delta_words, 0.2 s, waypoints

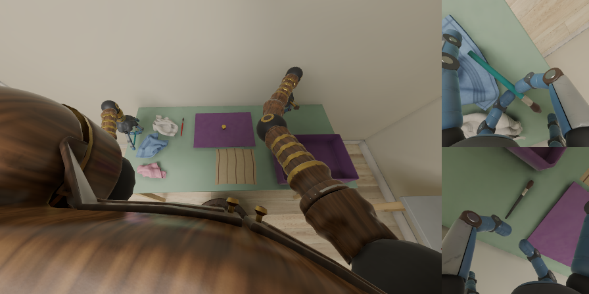R 377 794 669, 0 100 0, -97 0 23, 26, tips 0 -23 163, 146 0 157, 0 23 163, -146 0 157. L -627 931 576, 0 100 0, -99 0 -13, 7, tips 0 13 163, 124 0 174, 0 -14 163, -122 0 174. Base. Head 17 63. Camera 1783, 0 89 45, 100 0 0

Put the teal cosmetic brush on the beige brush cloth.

R right 0 open 1t500500500i500500500m500500500r500500500 L right 7 up 14 near 8 ccw 2 close 7t500496498i500500500m500505497r500500500
